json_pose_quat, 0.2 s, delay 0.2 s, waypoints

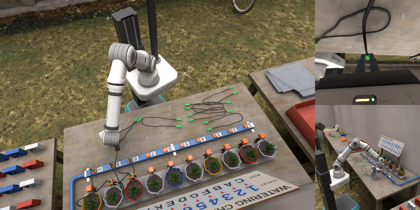R 286 -406 64, -65 4 -76, -4 -100 -1, 12. Base. Camera 802 -364 969, -45 26 -85, 56 83 -5
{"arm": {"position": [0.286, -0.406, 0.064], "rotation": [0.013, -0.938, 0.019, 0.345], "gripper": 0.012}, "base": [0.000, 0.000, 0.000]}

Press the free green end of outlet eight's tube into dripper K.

{"arm": {"position": [0.327, -0.447, 0.136], "rotation": [0.013, -0.984, 0.051, 0.171], "gripper": 0.000}, "base": [0.001, 0.000, 0.000]}
